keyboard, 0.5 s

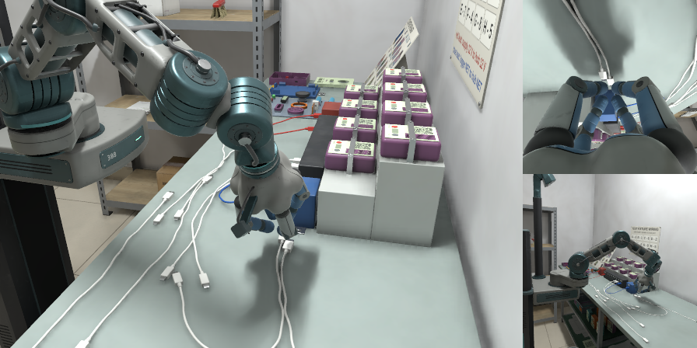R 23 408 666, 18 87 46, -43 -35 83, 16, tips 0 -18 157, 17 0 157, 0 17 158, -18 0 157. Base. Camera 1276, 0 44 90, 100 1 0

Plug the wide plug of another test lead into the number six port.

> a12 f5 s11 i3 q6 l1 x16 thumb 0 7 0 index -7 0 0 middle 0 -8 0 ring 7 0 0
